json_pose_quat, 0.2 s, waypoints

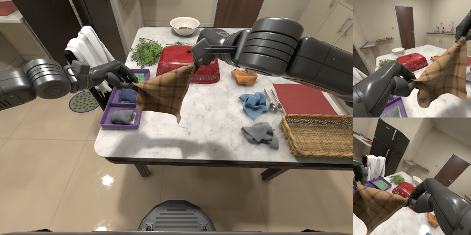R 467 -58 381, 36 25 -90, 90 18 41, 0, tips 16 48 121, 18 57 126, 4 53 124, -13 50 122, -28 52 109. L 474 145 288, 9 -61 -79, -95 20 -26, 0, tips 16 -46 121, 22 -58 126, 4 -53 124, -12 -51 121, -28 -53 109. Base. Head 0 52. Camera 78 2 642, 60 0 -80, 0 -100 0
{"right": {"position": [0.467, -0.058, 0.381], "rotation": [0.065, 0.603, 0.765, 0.215], "gripper": 0.000, "thumb": [0.016, 0.048, 0.121], "index": [0.018, 0.057, 0.126], "middle": [0.004, 0.053, 0.124], "ring": [-0.013, 0.050, 0.122], "little": [-0.028, 0.052, 0.109]}, "left": {"position": [0.474, 0.145, 0.288], "rotation": [0.154, 0.565, -0.759, 0.285], "gripper": 0.000, "thumb": [0.016, -0.046, 0.121], "index": [0.022, -0.058, 0.126], "middle": [0.004, -0.053, 0.124], "ring": [-0.012, -0.051, 0.121], "little": [-0.028, -0.053, 0.109]}, "base": [0.000, 0.000, 0.000], "head": [0.001, 0.906]}

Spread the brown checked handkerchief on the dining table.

{"right": {"position": [0.467, -0.059, 0.381], "thumb": [0.019, 0.069, 0.109], "index": [0.020, 0.038, 0.117], "middle": [0.005, 0.047, 0.121]}, "left": {"position": [0.473, 0.144, 0.289], "rotation": [0.155, 0.562, -0.760, 0.286], "thumb": [0.018, -0.066, 0.111], "index": [0.020, -0.040, 0.118], "middle": [0.005, -0.048, 0.121], "little": [-0.027, -0.054, 0.109]}, "head": [-0.001, 0.904]}
